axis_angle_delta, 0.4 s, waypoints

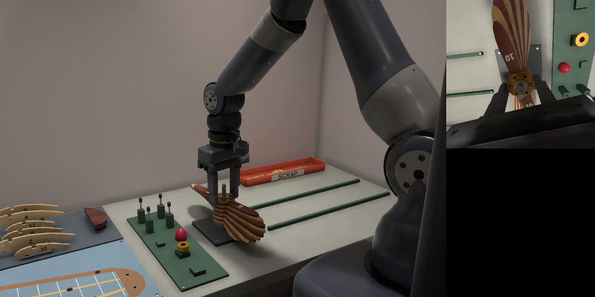R 483 103 87, 0 0 -100, -18 98 0, 49. Base. Camera -277 539 476, 83 -47 -30, -50 -87 0

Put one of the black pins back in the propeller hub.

position: 0.0 0.0 0.0; rotation: 0.58 0.81 0.05 0.3; gripper: 6.1
base: 0.0 0.0 0.0
